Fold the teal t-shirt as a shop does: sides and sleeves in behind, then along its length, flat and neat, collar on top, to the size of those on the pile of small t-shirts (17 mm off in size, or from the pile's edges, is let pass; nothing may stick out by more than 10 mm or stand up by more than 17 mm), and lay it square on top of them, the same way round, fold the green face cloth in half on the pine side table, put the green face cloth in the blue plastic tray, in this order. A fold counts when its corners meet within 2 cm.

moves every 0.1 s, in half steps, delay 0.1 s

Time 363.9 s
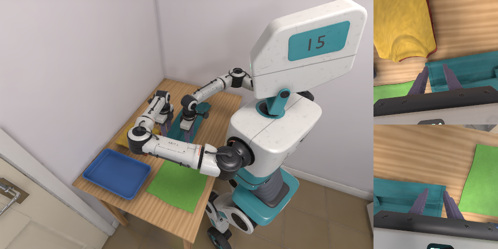C548 R501708412500600500462500407046e562635455 L468709424500600500538500592045e456631351

R500522500 L500520500
R500520500 L501520501
R500518500 L500520500
R500518500 L500518500
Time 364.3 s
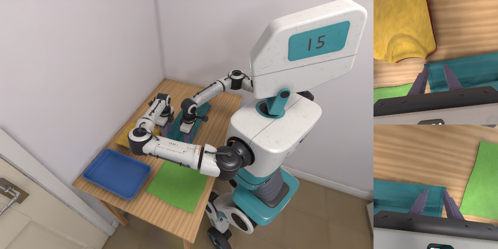C548 R500713411500600500462500407046e562638454 L468713424499600500538500592045e456633351

R500518500 L500518500e501500504
R500516500 L500518500
R500514500 L500514500
R500514500e499500499 L500514500
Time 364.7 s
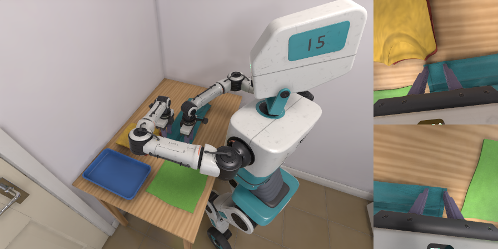C548 R500717412500600500462500407046e562640454 L468717424499600500538500592045e456634352

R500512500 L500512500
hold
hold
R499504499500500500492 L499506499499500499493
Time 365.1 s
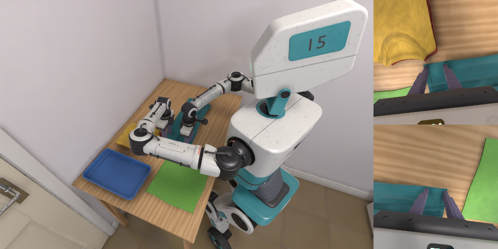C548 R500718411500600500462500407046e562640454 L468718424499600500538500592046e456634352

R500504497500500500490 L500506497499500499490
R499504496500500500490 L499508496500500500500
R499504496501500499490
R499504496501500499490 L499506496500500500490
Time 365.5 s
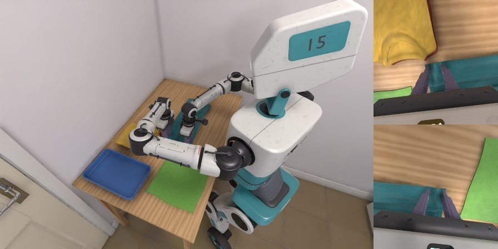C548 R500718411499600500462500407035e562640453 L468718424500600500538500592036e456634352

R499504496499500499490 L497508494500500500490
R499504499499500499496 L497508494500500500496
R500504497500500500490 L497508494500500500490
R499504496 L497508494
